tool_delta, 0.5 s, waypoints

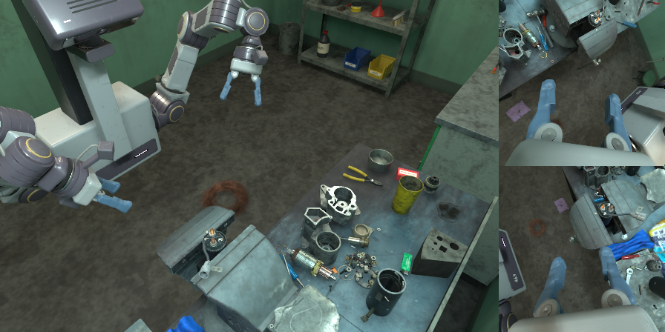R -262 503 444, 49 81 32, 59 -3 -81, 49. L -25 468 731, -18 84 -52, -98 -21 1, 72. Base. Camera 919, -1 69 72, 100 1 0

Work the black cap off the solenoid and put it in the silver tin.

R537581632476492544500 L500500500 B500500500
